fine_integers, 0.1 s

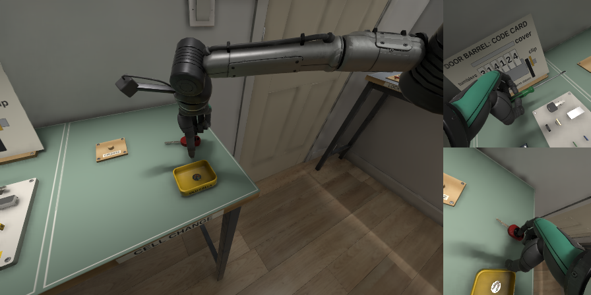R 548 -43 892, -16 -3 -99, 98 -8 -16, 46, tips 16 4 123, 14 86 123, 6 44 74, -10 40 66, -22 39 60. L 498 441 972, 5 -29 -96, -98 -17 1, 2, tips 18 -33 107, 19 -57 108, 7 -44 68, -10 -41 61, -20 -38 55. Base. Head -14 27. Camera 197 -22 1190, 72 -21 -66, -23 -97 6
54836,-4338,89163,-22374,-20661,2118,4554,1552,414,12333,1353,8579,12285,636,4358,7394,-979,4036,6603,-2156,3896,5968,49772,44126,97157,22474,-18820,3265,217,1822,-3338,10651,1892,-5733,10834,664,-4377,6838,-999,-4117,6064,-2034,-3776,5489,0,0,0,-2402,4789

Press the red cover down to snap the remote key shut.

54500,-4488,87554,-22015,-20403,2811,4486,1551,711,11833,1557,8383,11487,637,4360,7405,-982,4025,6525,-2139,3898,5980,50084,44147,97084,22466,-18805,3236,0,1876,-4201,10168,2034,-4838,10314,655,-4375,6918,-963,-4156,6065,-1971,-3773,5479,0,11,5,-2397,4787
